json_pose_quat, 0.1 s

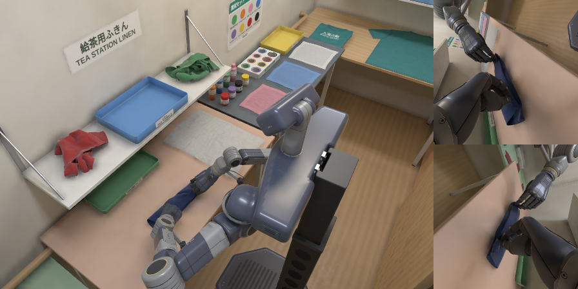R 402 -3 51, 54 -5 -84, 10 100 0, 0, tips 16 47 124, 21 60 126, 5 56 126, -13 50 122, -27 52 109. L 422 200 49, 54 -3 -84, 7 100 1, 0, tips 15 -49 123, 21 -63 126, 3 -61 126, -12 -55 122, -27 -57 109. Base. Camera -138 729 1279, 36 -59 -72, -85 -52 0
{"right": {"position": [0.402, -0.003, 0.051], "rotation": [0.283, 0.046, 0.958, -0.015], "gripper": 0.000, "thumb": [0.016, 0.047, 0.124], "index": [0.021, 0.060, 0.126], "middle": [0.005, 0.056, 0.126], "ring": [-0.013, 0.050, 0.122], "little": [-0.027, 0.052, 0.109]}, "left": {"position": [0.422, 0.200, 0.049], "rotation": [0.281, 0.035, 0.959, -0.006], "gripper": 0.000, "thumb": [0.015, -0.049, 0.123], "index": [0.021, -0.063, 0.126], "middle": [0.003, -0.061, 0.126], "ring": [-0.012, -0.055, 0.122], "little": [-0.027, -0.057, 0.109]}, "base": [0.000, 0.000, 0.000]}

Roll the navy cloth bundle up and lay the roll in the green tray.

{"right": {"position": [0.395, -0.003, 0.042], "rotation": [0.273, 0.046, 0.961, -0.014], "thumb": [0.018, 0.071, 0.113], "index": [0.020, 0.044, 0.120], "middle": [0.005, 0.046, 0.122], "ring": [-0.013, 0.051, 0.122]}, "left": {"position": [0.416, 0.202, 0.042], "rotation": [0.271, 0.035, 0.962, -0.005], "thumb": [0.018, -0.071, 0.113], "index": [0.020, -0.048, 0.121], "middle": [0.004, -0.052, 0.122]}}
